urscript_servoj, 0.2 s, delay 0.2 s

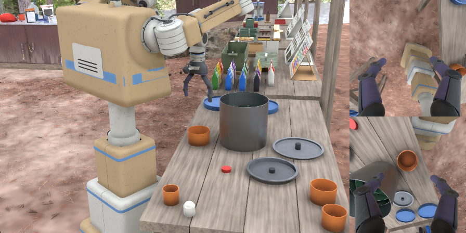R joints 108 11 -109 119 -68 8 101, 299 -117 206, 0 0 -100, -11 99 0, 105, tips 0 -61 146, 0 60 146. L joints 120 35 -122 106 -70 19 -92, 390 281 253, 0 0 -100, 35 -94 0, 99, tips 0 58 146, 0 -57 147. Torso joints 587. Base. Camera -807 -1217 722, 62 70 -36, 74 -67 -3
servoj([1.8908, 0.1842, -1.9033, 2.0701, -1.1891, 0.1446, 1.7549]) # right
rq_move(44) # right
set_thumb([0.000, -0.061, 0.146]) # right
set_index([0.000, 0.060, 0.146]) # right
servoj([2.0882, 0.6027, -2.1238, 1.8469, -1.2207, 0.3346, -1.6025]) # left
rq_move(56) # left
set_thumb([0.000, 0.058, 0.146]) # left
set_index([0.000, -0.057, 0.147]) # left
set_torso([0.587])
set_base([0.000, 0.000, 0.0000])

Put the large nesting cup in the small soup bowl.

servoj([1.6982, 0.1359, -2.0550, 1.9637, -1.0881, -0.0633, 1.6357]) # right
rq_move(43) # right
set_index([0.000, 0.061, 0.146]) # right
servoj([2.0857, 0.6039, -2.1243, 1.8498, -1.2185, 0.3306, -1.6004]) # left
rq_move(55) # left
set_index([0.000, -0.058, 0.147]) # left
set_torso([0.589])
set_base([0.000, 0.000, 0.0004])
